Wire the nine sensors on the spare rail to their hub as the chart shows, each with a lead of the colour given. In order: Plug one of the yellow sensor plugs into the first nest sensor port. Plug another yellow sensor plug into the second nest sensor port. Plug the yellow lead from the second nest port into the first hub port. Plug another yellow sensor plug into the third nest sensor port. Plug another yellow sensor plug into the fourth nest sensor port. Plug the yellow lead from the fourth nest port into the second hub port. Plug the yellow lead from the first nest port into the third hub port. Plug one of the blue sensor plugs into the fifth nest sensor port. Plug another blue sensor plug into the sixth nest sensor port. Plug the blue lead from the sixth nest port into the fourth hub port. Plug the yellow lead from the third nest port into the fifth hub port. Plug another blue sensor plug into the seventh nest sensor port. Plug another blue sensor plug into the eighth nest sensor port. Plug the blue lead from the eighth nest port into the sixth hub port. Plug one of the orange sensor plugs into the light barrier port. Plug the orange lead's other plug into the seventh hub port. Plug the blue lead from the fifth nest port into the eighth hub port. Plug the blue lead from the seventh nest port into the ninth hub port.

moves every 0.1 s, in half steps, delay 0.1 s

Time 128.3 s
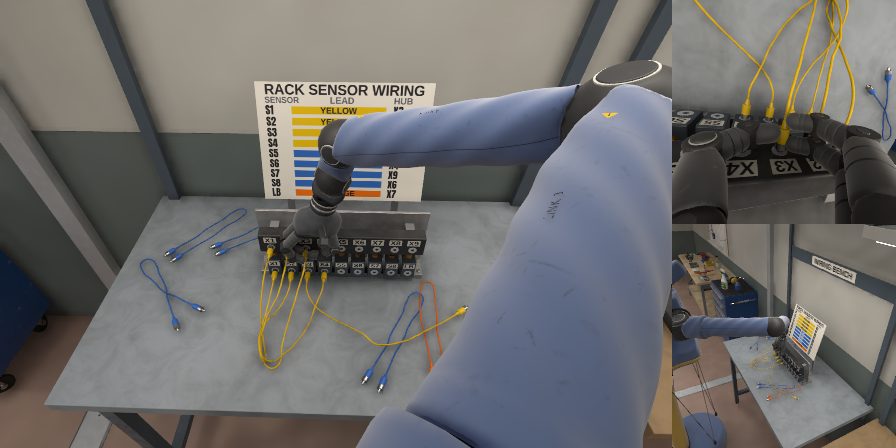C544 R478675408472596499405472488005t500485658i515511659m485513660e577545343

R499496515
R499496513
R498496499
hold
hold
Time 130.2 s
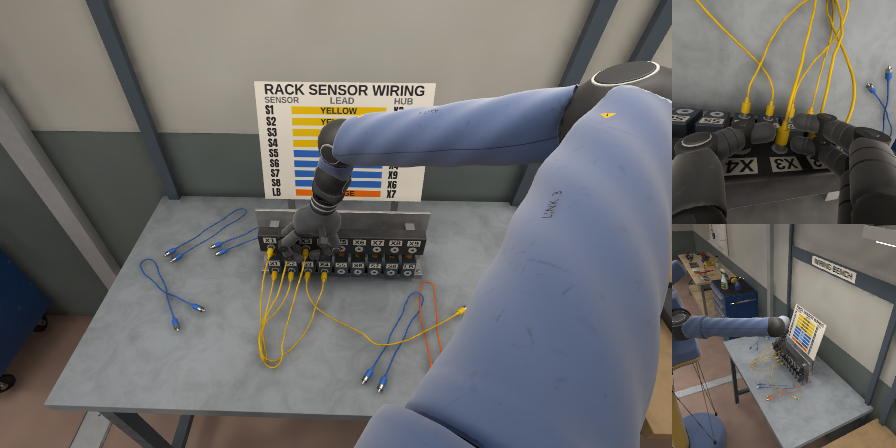C544 R478676408472596500405472488020t500478658i515520660m485520660e577546343

R499492496
R503478489t500501500
R506460476500500498500
R505446453500500492500
R498442435499496486500e500454492
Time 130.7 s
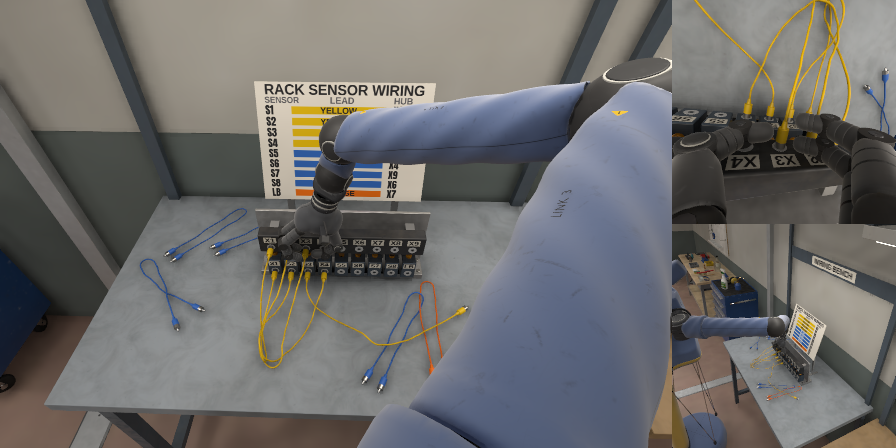C544 R479672406472596500405472488023t500476659i515522660m485522660e579543341

R486446425498482482500e475448508
R472458429499464480500e454450523
R460480454501444485500e437462536
R454500480500428492500e430472542
R452512495499422496500e423484546
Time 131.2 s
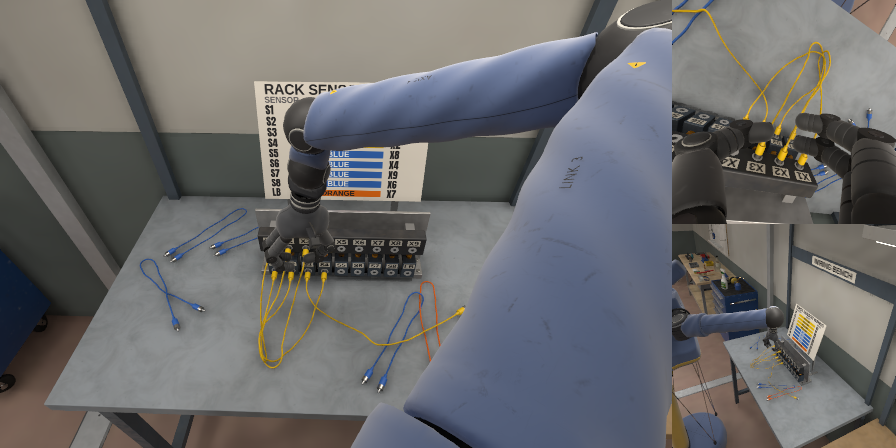C544 R475660390486599497408486465023t500477659i515522660m485522660e573530343

R450512496501422496500e422486544
R452512495501422498500e423484539
R449508494502422500500e422484535
R449510494504422499500e425482531
R452512495504422499500
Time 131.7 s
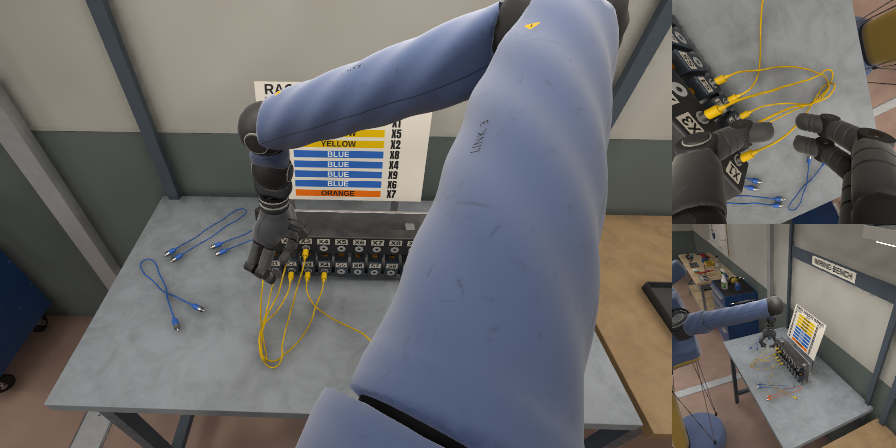C544 R463664389494599490455489412023t500477659i515522660m485522660e552525354

R452512495504422499500e441510527
R452512495504422501500e450520524
R453516495502422501500e446514523
R452516495504422501500e431496521
R450518496504424501500
